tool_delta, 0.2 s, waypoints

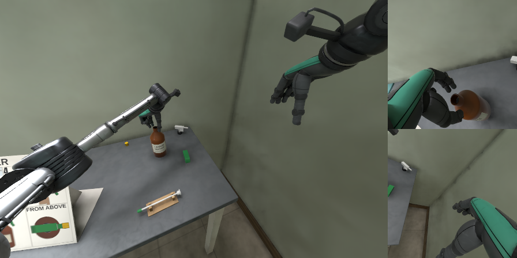R 240 159 320, 0 100 0, 7 0 100, 96, tips 15 -12 123, 21 106 124, 4 106 125, -13 107 122, -28 104 102. L -194 370 544, 0 100 0, 78 0 -63, 46, tips 15 -16 124, 23 -77 125, 6 -77 125, -9 -41 66, -21 -39 60. Base. Camera 1413, 0 58 82, 100 0 0

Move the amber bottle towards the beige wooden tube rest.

R500500501500500500500 L500500504500500500497t500497500i500503500m500502500r500500499l500500500 B500500500
